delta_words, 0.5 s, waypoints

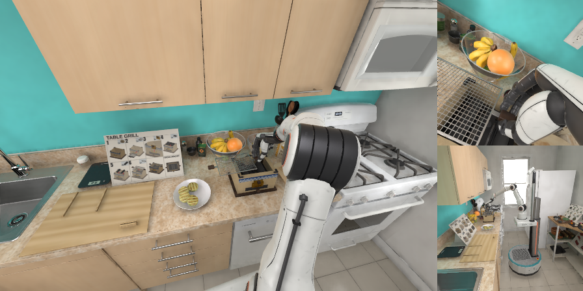R 219 576 698, -15 99 -3, -19 1 98, 16, tips 22 46 177, 35 82 179, 9 83 177, -14 61 79, -31 59 72. Base. Camera 760, 0 58 81, 100 0 0

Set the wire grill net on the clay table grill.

R right 92 down 2 away 16 tipaway 0 close 15t506536487i495479491m499487495r500500500l501499501
